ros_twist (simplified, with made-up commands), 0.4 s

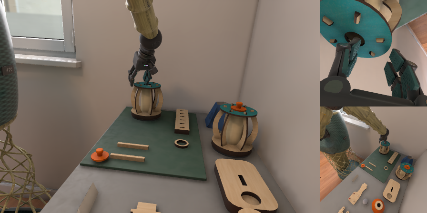R 622 234 192, -17 55 -82, -94 -34 -2, 60. Camera 623 -708 389, 11 94 -32, 99 -9 7

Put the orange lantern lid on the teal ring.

twist: {linear: {x: 0.001, y: -0.004, z: 0.099}, angular: {x: 0.00, y: 0.00, z: 0.00}}
gripper: {position: 0.060}
